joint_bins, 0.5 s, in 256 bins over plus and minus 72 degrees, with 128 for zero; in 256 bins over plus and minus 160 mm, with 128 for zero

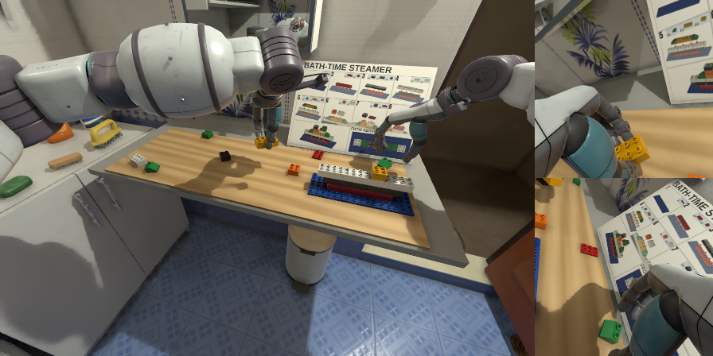R joints 137 52 -99 89 98 -53 -9, 875 -251 68, 4 -6 -100, 73 69 -1, 58, tips 21 19 153, 34 97 154, 9 97 154. L joints 133 38 -88 107 57 -100 94, 806 130 107, 5 3 -100, -86 -51 -6, 25, tips 21 -32 153, 34 -77 155, 9 -78 154. Torso joints 278. Base. Head 11 38. Camera 263 17 390, 77 16 -61, 20 -98 0

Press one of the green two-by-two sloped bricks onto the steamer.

128 128 128 128 128 128 128 124 128 128 128 128 128 128 128 128 128 129 114 131 134 130 137 117 22 128 128 128 128 128 128 128 128 128 127 128 128 128 128 128
